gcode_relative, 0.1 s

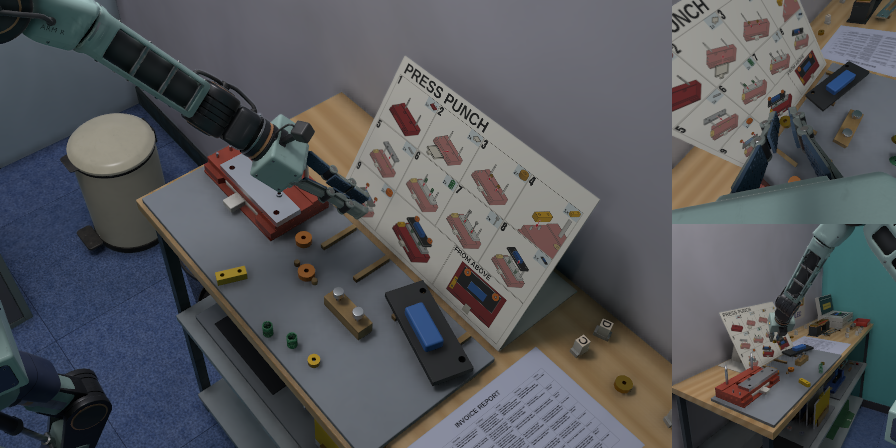R 657 -83 152, 63 -43 -65, -57 -82 0, 19. Base. Camera 210 -821 1117, 31 56 -76, 87 -49 0

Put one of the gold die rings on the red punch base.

G91 G1 X-5.5 Y23.1 Z3.9 A0.1 B-0.1 C4.3 S14.3
